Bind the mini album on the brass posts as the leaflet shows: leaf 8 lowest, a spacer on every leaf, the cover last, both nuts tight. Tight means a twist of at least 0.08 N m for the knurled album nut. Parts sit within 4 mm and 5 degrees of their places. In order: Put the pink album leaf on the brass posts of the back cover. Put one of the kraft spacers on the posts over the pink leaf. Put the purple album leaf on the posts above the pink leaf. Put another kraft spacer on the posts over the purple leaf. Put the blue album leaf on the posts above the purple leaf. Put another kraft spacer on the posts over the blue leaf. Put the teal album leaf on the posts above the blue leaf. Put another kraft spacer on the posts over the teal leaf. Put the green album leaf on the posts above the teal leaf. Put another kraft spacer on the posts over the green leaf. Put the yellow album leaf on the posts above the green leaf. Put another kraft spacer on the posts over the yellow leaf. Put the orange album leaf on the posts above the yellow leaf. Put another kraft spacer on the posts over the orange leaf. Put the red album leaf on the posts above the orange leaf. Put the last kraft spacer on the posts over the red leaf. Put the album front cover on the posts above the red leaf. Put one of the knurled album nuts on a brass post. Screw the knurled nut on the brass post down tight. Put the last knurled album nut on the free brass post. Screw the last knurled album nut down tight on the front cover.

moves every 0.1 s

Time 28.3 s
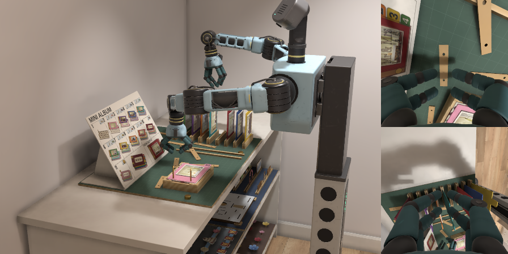C519 R525660857517598490585480451009t519488631i519513631m481513631r481487631e589615839 L480710757499600500600501496021t519519609i519482609m481482609r481518609e500634686

hold
hold
hold
hold
hold
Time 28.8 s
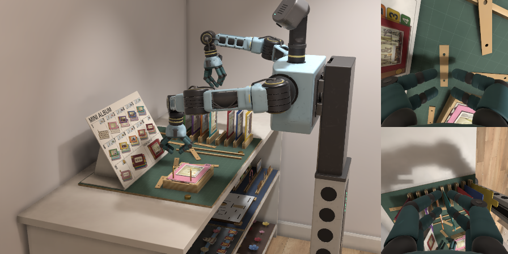C519 R525660857517598490585480451009t519488631i519513631m481513631r481487631e588615839 L479710757500600500600500495021t519519609i519482609m481482609r481518609e500634686

hold
hold
hold
L500513499
L500525499
